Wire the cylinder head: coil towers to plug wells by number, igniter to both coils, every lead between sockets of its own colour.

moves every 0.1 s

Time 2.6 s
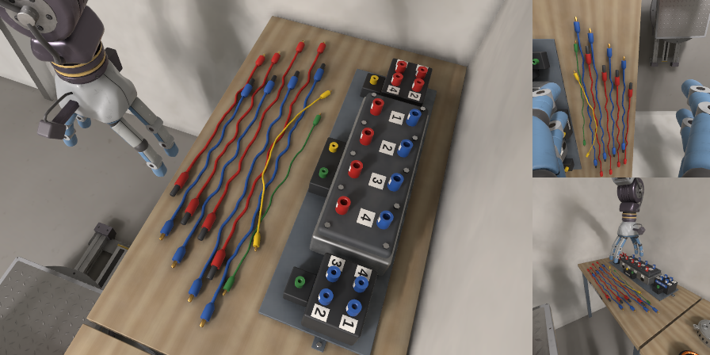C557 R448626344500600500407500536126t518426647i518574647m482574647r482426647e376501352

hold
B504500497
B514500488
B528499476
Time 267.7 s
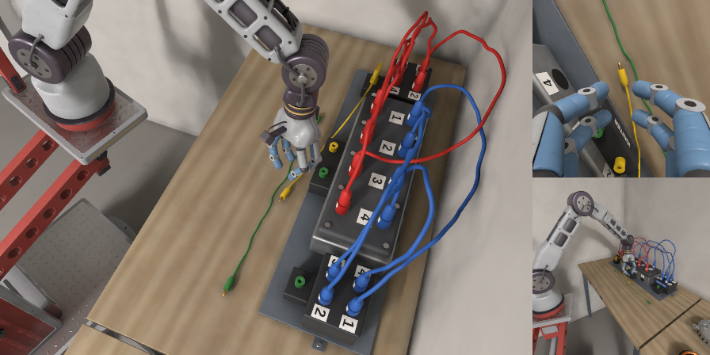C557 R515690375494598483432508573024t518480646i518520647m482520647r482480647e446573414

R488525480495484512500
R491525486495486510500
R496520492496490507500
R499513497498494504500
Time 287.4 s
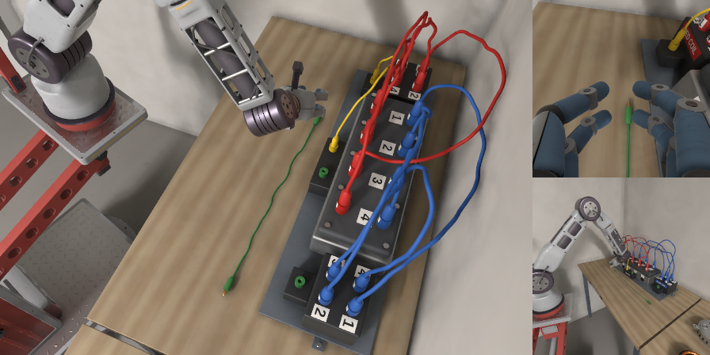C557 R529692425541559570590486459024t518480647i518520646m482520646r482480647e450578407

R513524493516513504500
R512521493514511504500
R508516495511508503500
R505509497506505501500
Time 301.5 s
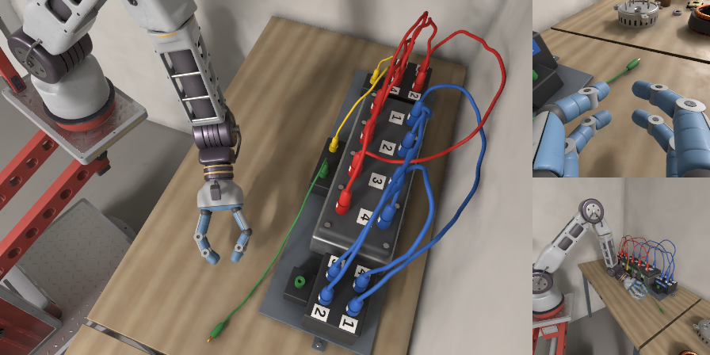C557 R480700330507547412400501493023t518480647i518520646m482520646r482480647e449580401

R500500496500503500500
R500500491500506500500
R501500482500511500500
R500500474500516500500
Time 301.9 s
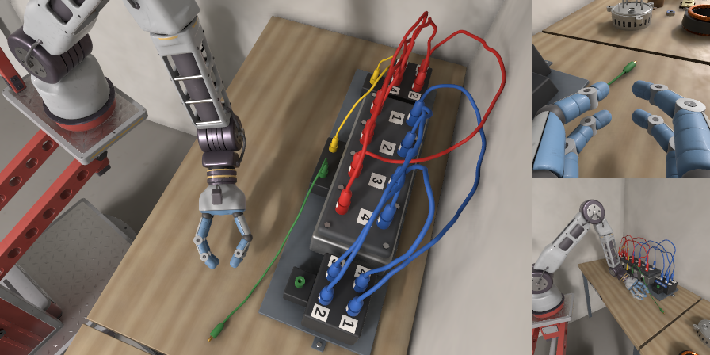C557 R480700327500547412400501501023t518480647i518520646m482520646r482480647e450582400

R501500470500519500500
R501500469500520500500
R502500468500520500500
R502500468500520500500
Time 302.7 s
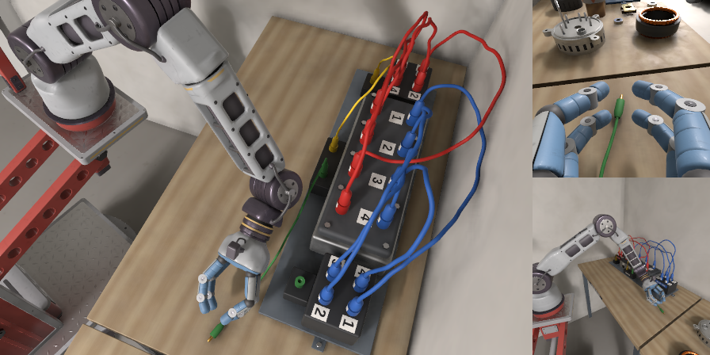C557 R479700303456547424414501550023t518480647i518520646m482520646r482480647e457597386

R500499493500504500500
hold
hold
hold
R501507500t500503500i500497500m500497500r500504500
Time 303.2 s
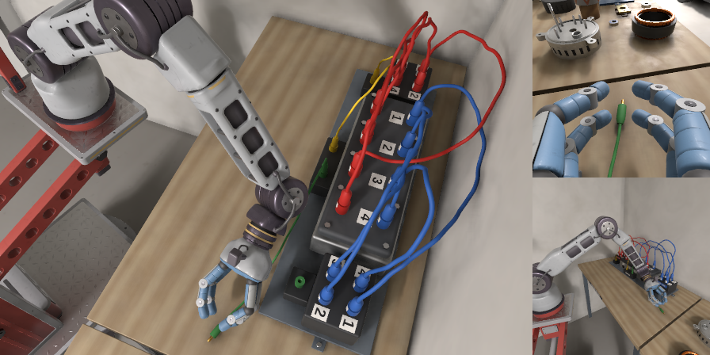C557 R479700301453547425415501553023t518480647i518520646m482520646r482480647e458599385

R502513500499501500500t500505500i500495500m500496500r500505500
R502517500m500496500
R501516500t500505499i500493498m500494498r500507498
R500512500t500513494i500481492m500481492r500520491
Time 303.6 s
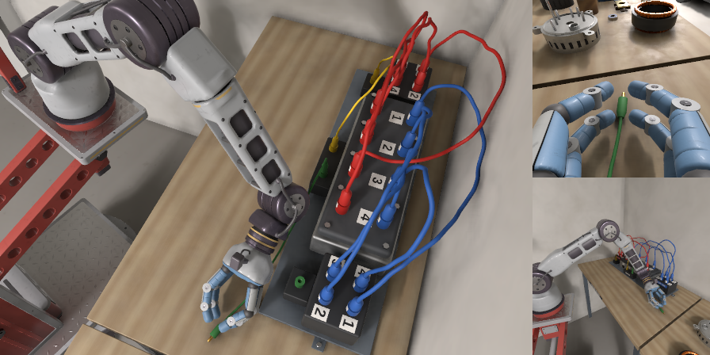C557 R479706301452547425416501554013t518485646i518514646m482515646r482486646e460603384

R500508500t500501500i500500501m500500501r500501500
Rt500496502r500494503
Rm500508504r500490504
Ri500504501m500503501r500495501
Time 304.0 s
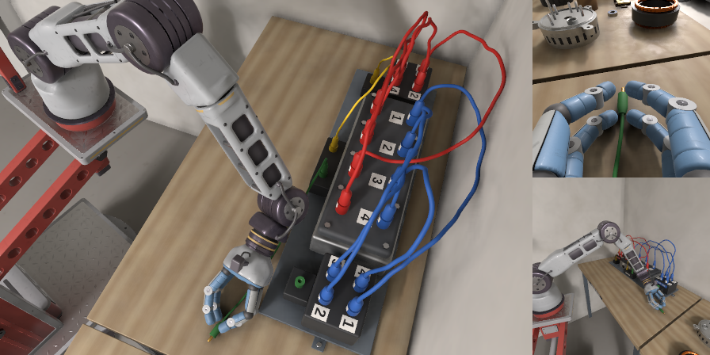C557 R479708301453547425416501554010t518486646i518513647m482514647r482487647e461604383

Ri500502500
hold
hold
hold
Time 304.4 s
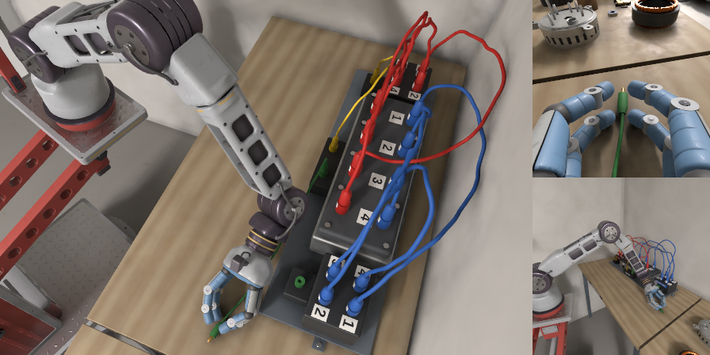C557 R479708301453547425416501554013t518485647i518515647m482515647r482485646e461604383

Rt500490500i500510500m500486495r500514495
Rm500480491r500520491
Ri500508500m500480490r500520490
Rm500481489r500519489
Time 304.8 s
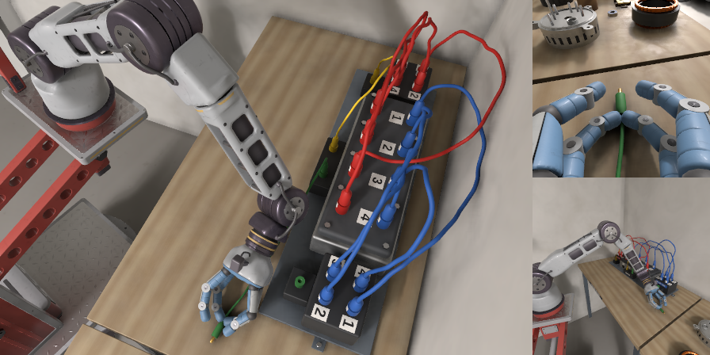C557 R479708301453547425416501554032t518476647i518524647m482507644r482492644e461604383

hold
hold
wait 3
R500497500
R500493500501500499500
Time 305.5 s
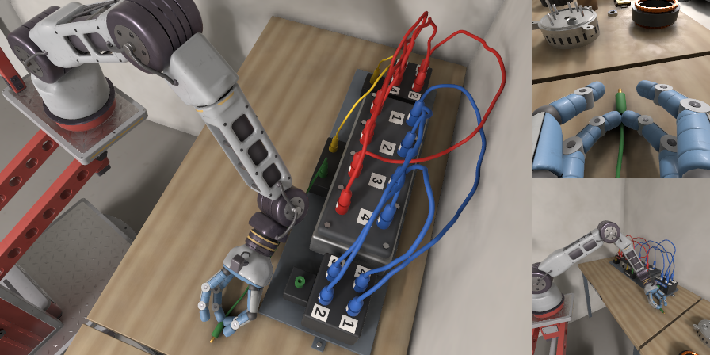C557 R479707301453547425416501554033t518475647i518525647m482507644r482492643e461604383

R499486500503501494500
R498482499504501489500
R496480499505502485500
R496481499507502483500
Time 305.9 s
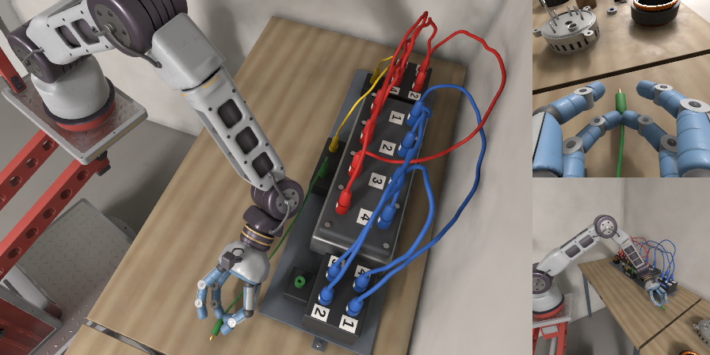C557 R479701301458556428417510555033t518475647i518525647m482507644r482492643e455595385

R497481500508503481500
R499482501507503481500
R503484503507504482500
R506486506507505482500
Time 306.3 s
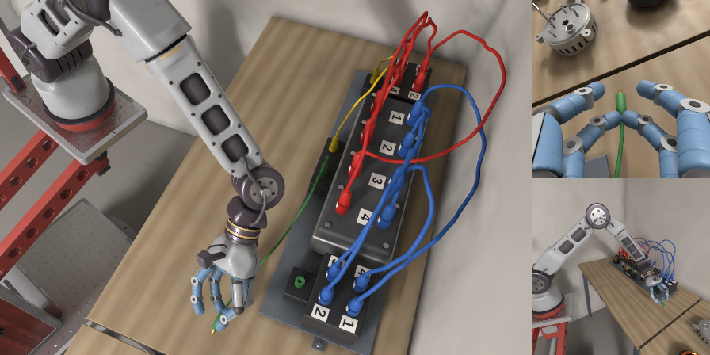C557 R479694301472571435425525561033t518475647i518525647m482507644r482493643e445584387

R508488507508506482500
R509490508508506482500
R510491509508506483500
R510491509508507484500
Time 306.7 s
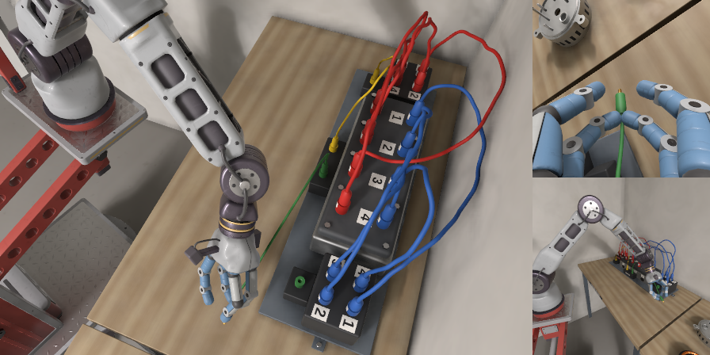C557 R483690305486582444438537570033t518475647i518525647m482507644r482493643e438578389

R510492510509508484500
R510493510509508484500
R511493510509508484500
R511493509509509484500
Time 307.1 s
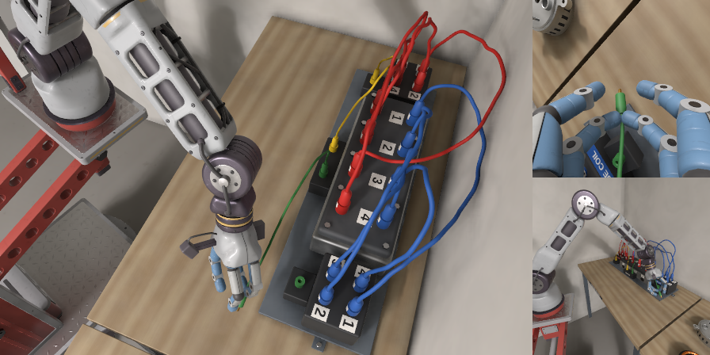C557 R488687309500589455456540580033t518475647i518525647m482507644r482493643e434575391

R512494510509510485500
R513494510509510486500
R514494510510510486500
R514495509510510486500
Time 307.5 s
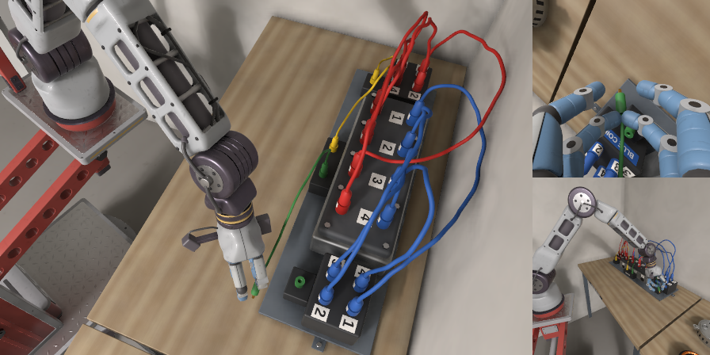C557 R494685313513593465476538590033t518475647i518525647m482507644r482493643e431573391

R515496508511511487500
R516496508511512488500
R516497507511512488500
R517499507511512489500
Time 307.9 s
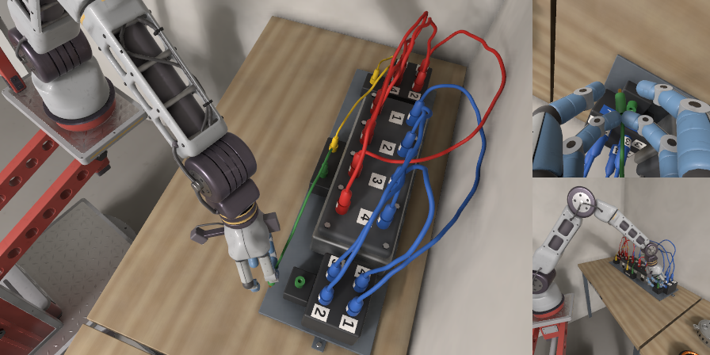C557 R501683316525593475497527596033t518475647i518525647m482507644r482493643e430573390

R518500505512512489500
R519500504512512490500
R518501502512511490500
R517503500511511491500
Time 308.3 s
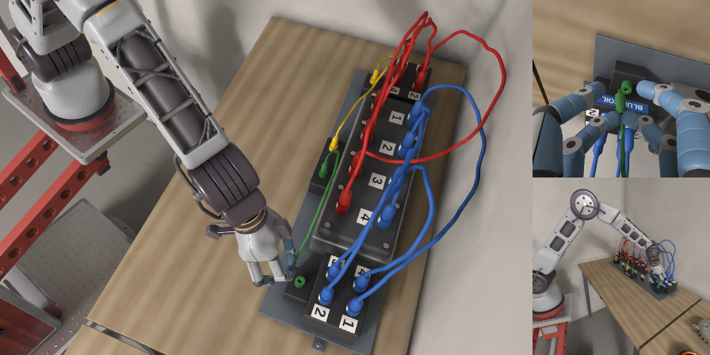C557 R508683318535592484517511598033t518475647i518525647m482507644r482493643e432575387

R512504499509508494500
R508502499506506496500
R504501500
R501500500501501499500
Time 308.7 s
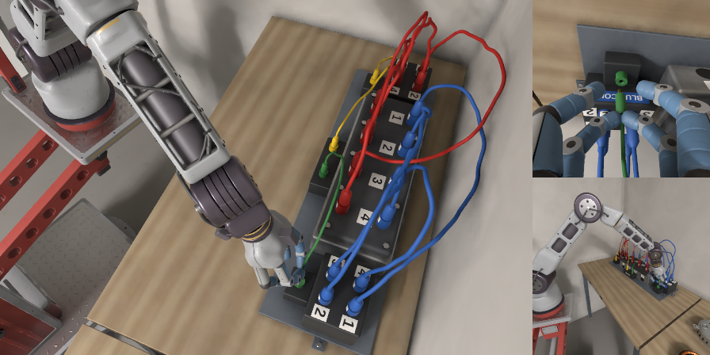C557 R512685317540591489526500597033t518475647i518525647m482507644r482493643e433578385

hold
R500500500
hold
hold
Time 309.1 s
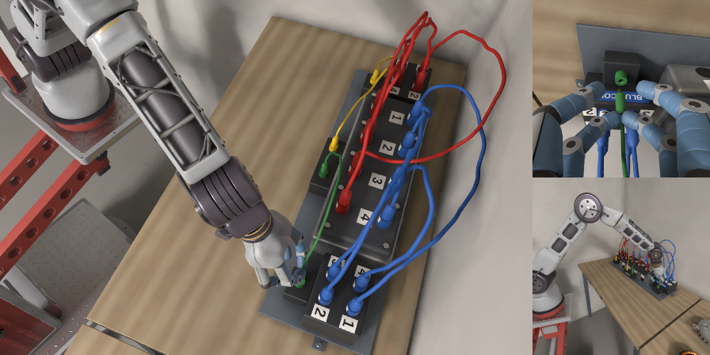C557 R512685317540591489526500597033t518475647i518525647m482507644r482493643e433578385

hold
R500502501501500500500
R499504501502500499500
R499507501
R499508500501500500500
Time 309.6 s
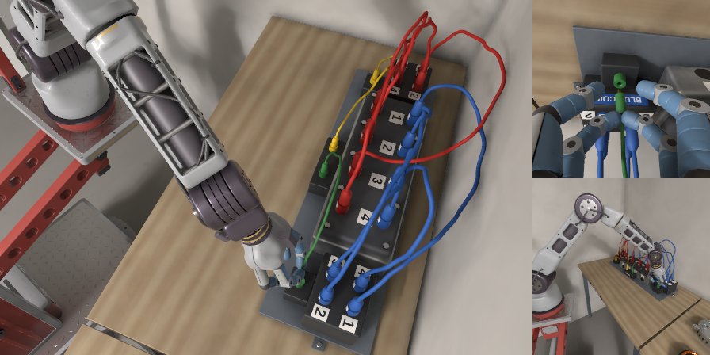C557 R512686318541591491526498596033t518475647i518525647m482507644r482493643e433578384

R500510501
R500509500
R500510500
R500510500
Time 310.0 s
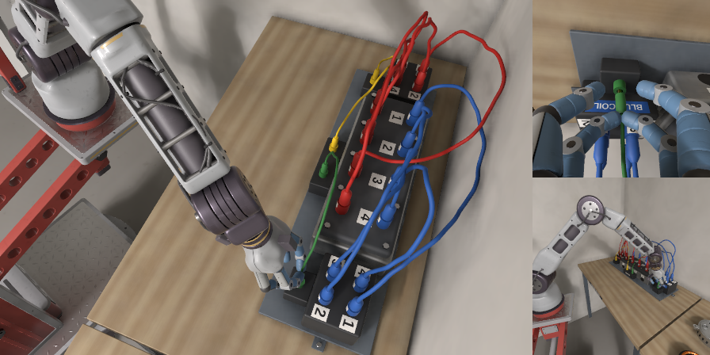C557 R512690318541591491526498597033t518475647i518525647m482507644r482493643e434580383

R500511500
R500511500
R500511501
R499513501
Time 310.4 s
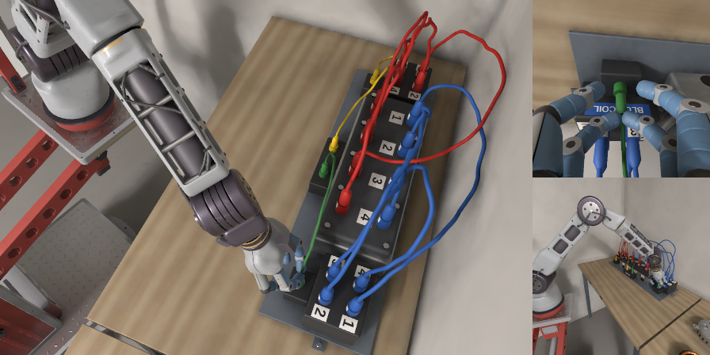C557 R512691318542590491526498597033t518475647i518525647m482508643r482493643e434580382

R500513501501500501500
R500508500
R500505501
R500501501
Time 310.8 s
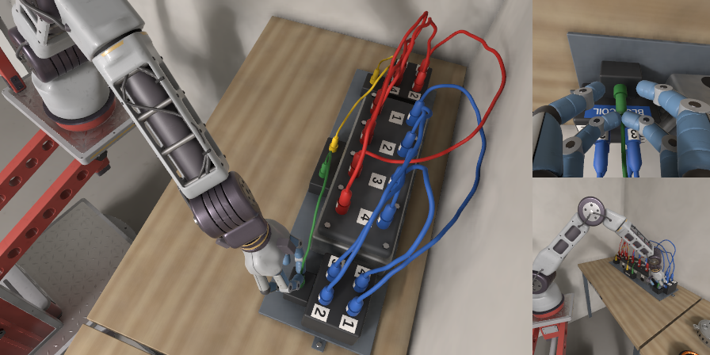C557 R512692318542590491526498596033t518475647i518525647m482508643r482492643e435581382

R500499501
R500497501
hold
hold
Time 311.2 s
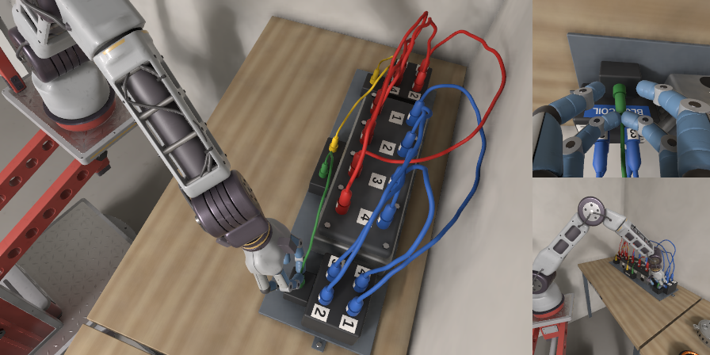C557 R512692318541591491526497596033t518475647i518525647m482507643r482492643e435580382

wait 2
Rm500521504r500480504
Rt500497500i500503500m500528504r500473504
Rt500493500i500507500m500535502r500466503
Rt500490500i500510500m500519500r500481501
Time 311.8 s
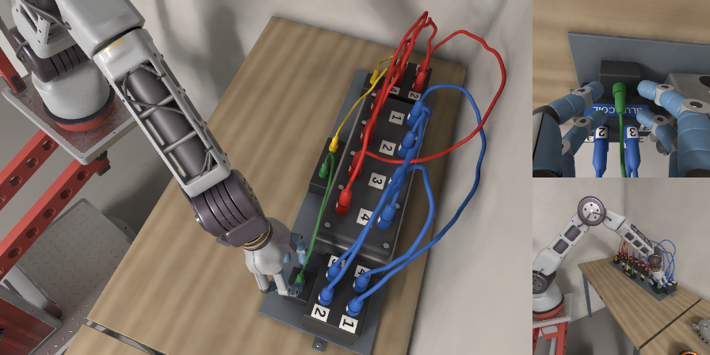C557 R512691318541591491526497597038t518472647i518527647m482531647r482469647e435580382

Rt500489500i500511500m500509500r500491500
Rt500489500i500511500m500505500r500495500
Rt500492500i500509500r500495500
Rm500503500
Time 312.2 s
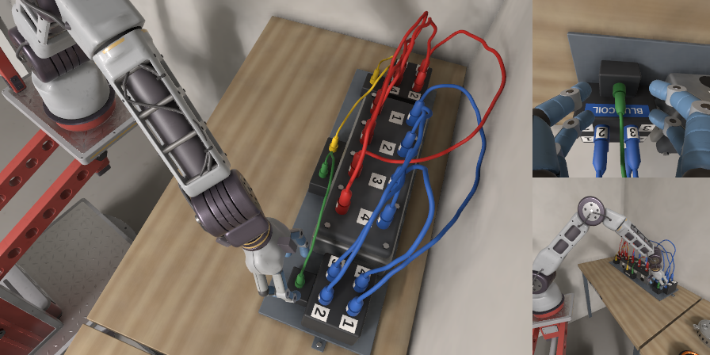C557 R512691318541591491526497597064t518459647i518540647m482541647r482459647e435580382

Rr500498500
Rt500499500
R499500500
R498499501
R494499501
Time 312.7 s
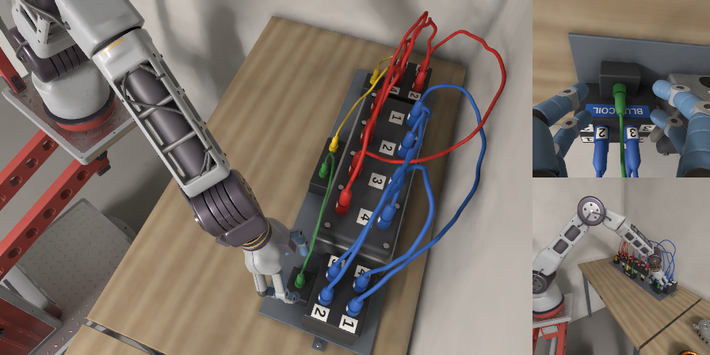C557 R512691318541591491526497597069t518457647i518542647m482542647r482457647e434580382

R489498502
R479496504
R468492507
R457489509
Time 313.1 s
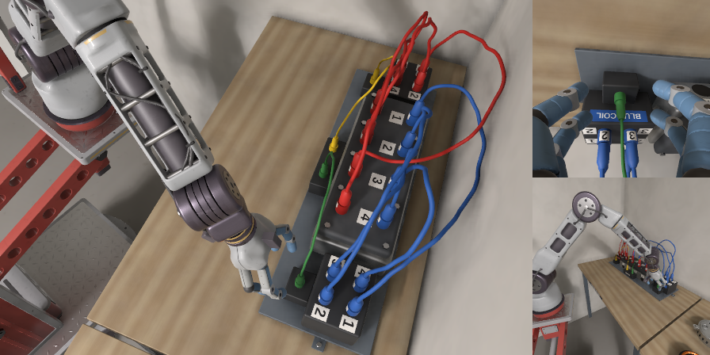C557 R504689320541591491526497597069t518457647i518542647m482542647r482457647e429576385

R450487511
R447483513
R449479516500500500500
R455473519499499499500
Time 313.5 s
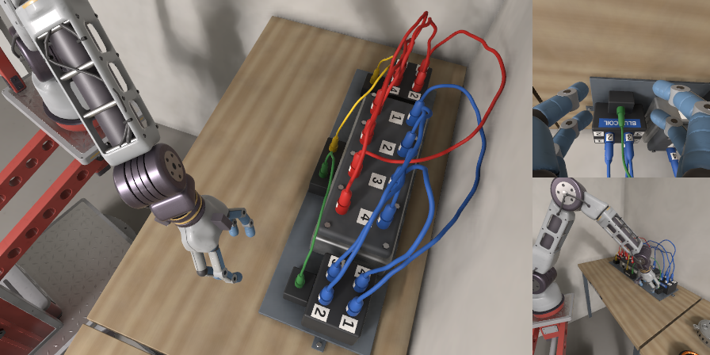C557 R484683326541591491526498596069t518457647i518542647m482542647r482457647e416566393

R463466524
R475460528499500499500
R488456530499500499500
R497455532499499499500
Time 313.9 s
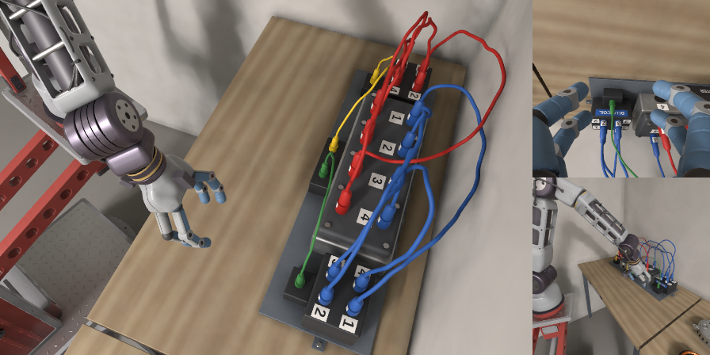C557 R473667337543589489526499597069t518457647i518542647m482542647r482457647e404557409

R503456535499499498500
R504471531
R503494521500500499500
R502509509
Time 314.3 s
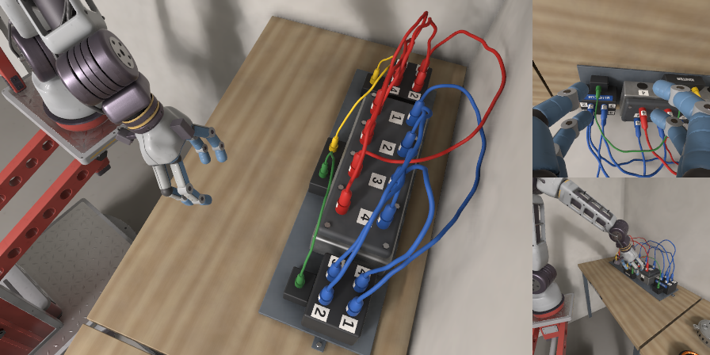C557 R475656348545588488525500597069t518457647i518542647m482542647r482457647e397553422

hold
hold
R500500500
hold
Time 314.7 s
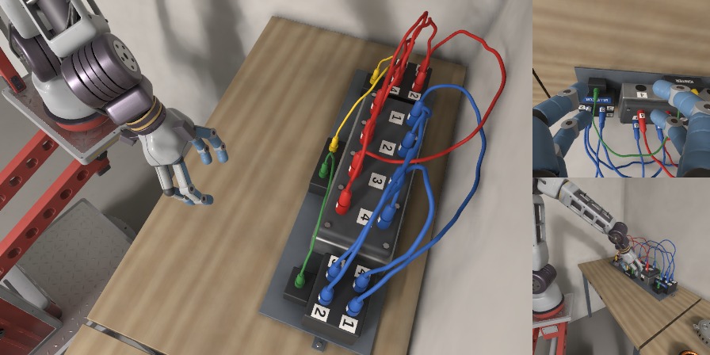C557 R475658349545588488525500597069t518457647i518542647m482542647r482457647e397553422

hold
hold
hold
hold
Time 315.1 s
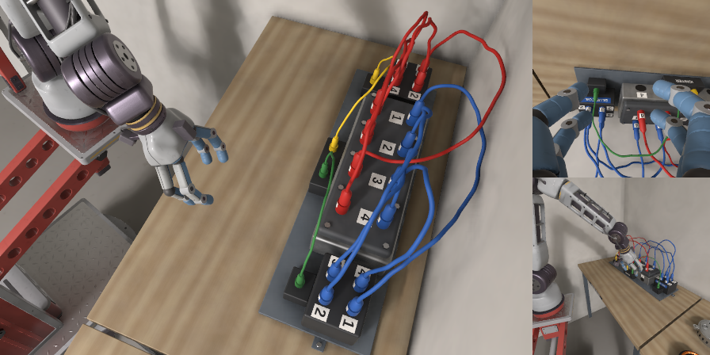C557 R475658349545588488525500597069t518457647i518542647m482542647r482457647e397553422

hold
hold
hold
hold
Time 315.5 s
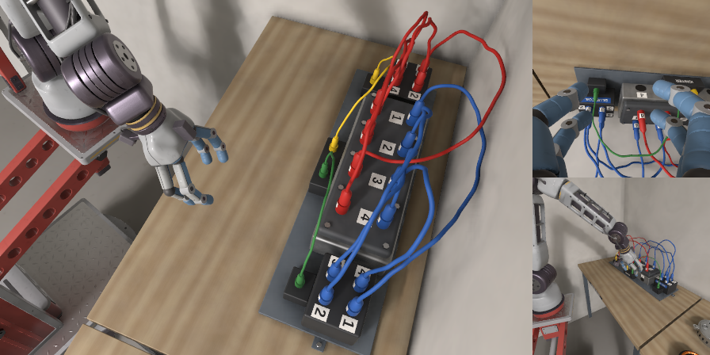C557 R475658349545588488525500597069t518457647i518542647m482542647r482457647e397553422

done
